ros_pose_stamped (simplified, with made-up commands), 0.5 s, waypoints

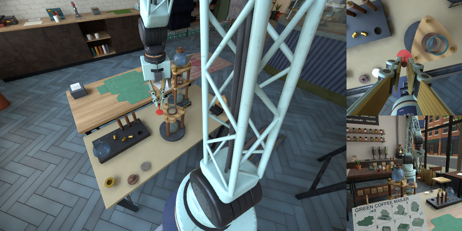R 514 -94 1100, 1 2 -100, -39 -92 -2, 12. Base. Camera 43 163 1581, 53 -40 -75, -60 -80 0
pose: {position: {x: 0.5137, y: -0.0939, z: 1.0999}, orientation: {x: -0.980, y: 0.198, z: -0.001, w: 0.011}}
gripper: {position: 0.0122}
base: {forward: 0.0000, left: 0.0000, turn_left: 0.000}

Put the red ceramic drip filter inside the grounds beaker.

pose: {position: {x: 0.5234, y: -0.1883, z: 1.1342}, orientation: {x: -0.979, y: 0.203, z: -0.001, w: 0.000}}
gripper: {position: 0.0000}
base: {forward: 0.0000, left: 0.0006, turn_left: 0.000}
